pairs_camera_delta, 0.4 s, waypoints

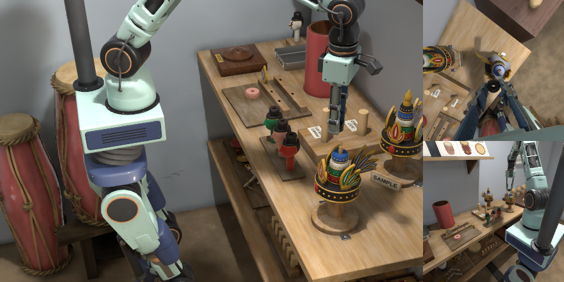R 298 -47 1439, 4 83 55, -45 51 -73, 32. Base. Camera 1045, -4 -83 -55

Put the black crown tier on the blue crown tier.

position x=+9 y=+21 z=-24 rotation rx=+0.1 ry=+0.5 rz=+0.1 grip=-32 | base forward=+0 left=+0 turn_left=+0.0
